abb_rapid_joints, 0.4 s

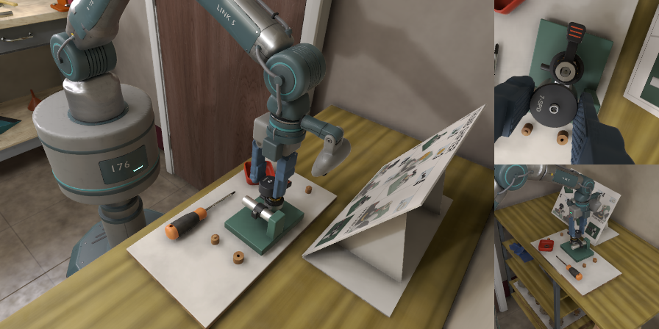R joints -11 40 78 0 62 95, 662 121 129, 0 0 -100, 99 10 0, 42. Torso joints 130. Base. Camera 978 -271 585, -56 54 -62, 66 75 5
MoveAbsJ [-10.9,39.8,78.4,-0.2,61.5,95.2], vmax, fine, tool0;
g_MoveTo 41.8;
Set_torso [130.0];
Set_base [0.0,0.0,0.0];

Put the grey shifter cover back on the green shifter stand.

MoveAbsJ [-11.2,40.4,78.8,0.1,60.3,95.4], vmax, fine, tool0;
g_MoveTo 36.1;
